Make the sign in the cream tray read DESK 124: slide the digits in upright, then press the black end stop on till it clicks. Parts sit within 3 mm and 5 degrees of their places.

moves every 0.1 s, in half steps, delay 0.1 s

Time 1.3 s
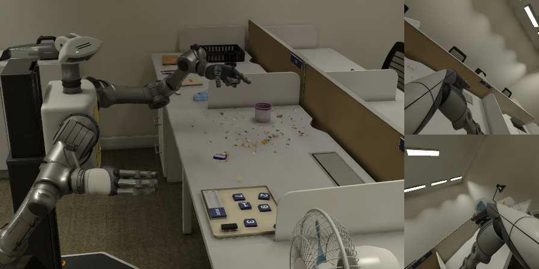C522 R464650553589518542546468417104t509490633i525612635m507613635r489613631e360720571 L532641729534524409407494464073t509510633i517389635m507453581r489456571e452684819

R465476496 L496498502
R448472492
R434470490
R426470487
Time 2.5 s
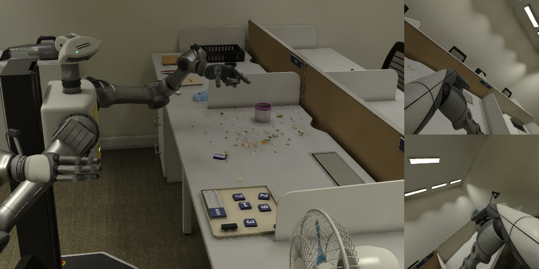C522 R430639548589518542546468417104t509490633i525612635m507613635r489613631e346715577 L532641729534524409407494464073t509510633i517389635m507453581r489456571e452684819

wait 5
R496498502
hold
R496498502
hold
hold
hold
L495498498498502501500
L490496491491504504500e497500503
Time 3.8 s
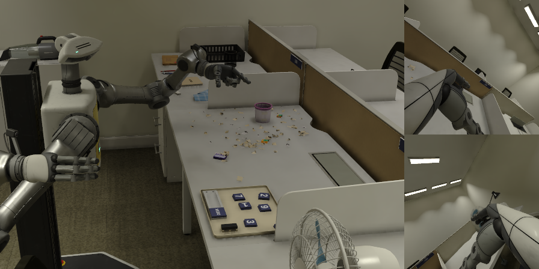C522 R430639548589518542546468417104t509490633i525612635m507613635r489613631e345715577 L532641729534523409407494464073t509510633i517389635m507453581r489456571e452685819

L484492483483506505500e498500501
L475488474475508509500e498500501
L467486464465512515500e498500501
L460482459458516523500e496498506
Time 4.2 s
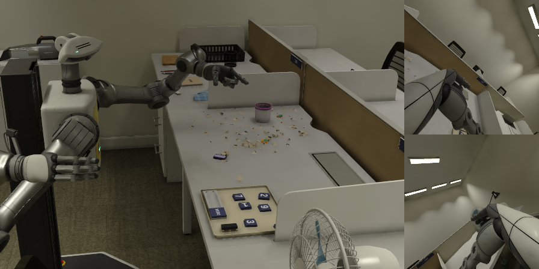C522 R430639548589518542546468417104t509490633i525612635m507613635r489613631e345715577 L528639724528512405406483471073t509510633i517389635m507453581r489456571e452684819

L453478457451520528500e497498503
L446474456446522535500e494500507
L443472460439524545500e495500504
L442470462432528554500e493500505
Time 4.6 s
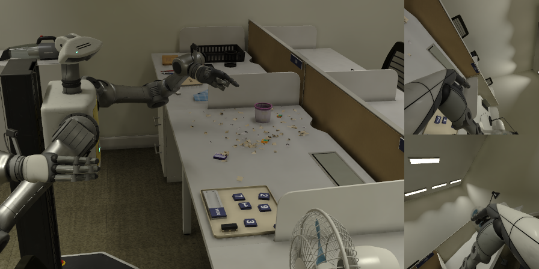C522 R430639548589518542546468417104t509490633i525612635m507613635r489613631e345715577 L517633714515480403411454496073t509510633i517389635m507453581r489456571e451684820

L442470467427530563500e493500505
L445468474425530573500e493500505
L453472482424532584500e493502505
L460476489421534594500e492504506
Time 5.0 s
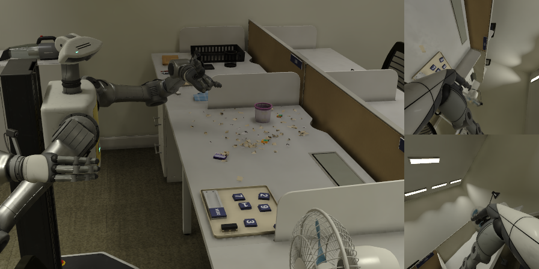C522 R430639548589518542546468417104t509490633i525612635m507613635r489613631e345715577 L506625708518440422448427544073t509510633i517389635m507453581r489456571e450682822

L472482495421536603500e492504506
L482490499421536609500
L495502502422534615500
L504514505423532622500
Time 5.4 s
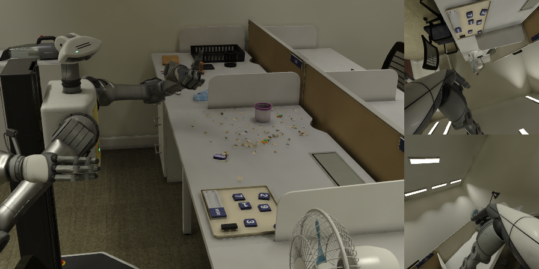C522 R430639548589518542546468417104t509490633i525612635m507613635r489613631e345715577 L502622709556433451518452586073t509510633i517389635m507453581r489456571e448682824

L511526506422532626500
L516538506422528626500
L523552507422524626500e490508507
L525562507424518625500e491500509
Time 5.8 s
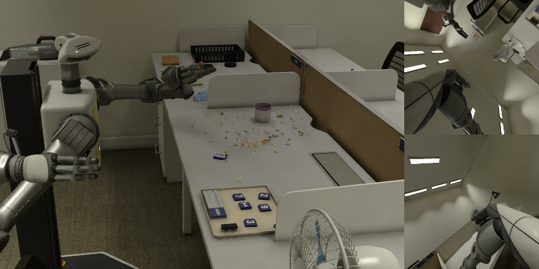C522 R430639548589518542546468417104t509490633i525612635m507613635r489613631e345715577 L507631710590484459544537582073t509510633i517389635m507453581r489456571e446682825

L523570507427512622500e492500506
L521578508430506618500e489500509
L520584511433498615500e491494509
L516588512438492606500e491494509
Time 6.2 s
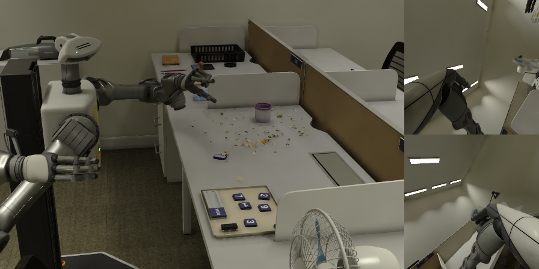C522 R430639548589518542546468417104t509490633i525612635m507613635r489613631e345715577 L512649711574539445486589543073t509510633i517389635m507453581r489456571e444682827

L510592513443486599500e492496506
L505592515449480593500e493492505
L501590517455476586500e494490507
L497584519462474576500e495492504
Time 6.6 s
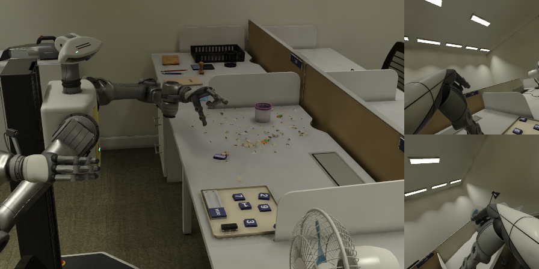C522 R430639548589518542546468417104t509490633i525612635m507613635r489613631e345715577 L514670713544558431423564505073t509510633i517389635m507453581r489456571e442681828

L493578518468474567500e495494504
L490570517477476556500e499490503
L489560516481478546500e499492503
L489548514486480537500e499494503
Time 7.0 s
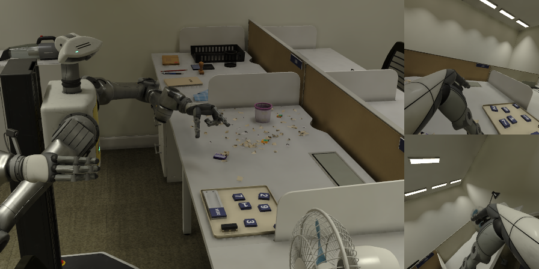C522 R430639548589518542546468417104t509490633i525612635m507613635r489613631e345715577 L512687716529558424404520479073t509510633i517389635m507453581r489456571e441681829

L490536513491484528500e499494503
L493524510495490518500e501492502
L495512504497496508500e499496503
Le500500500
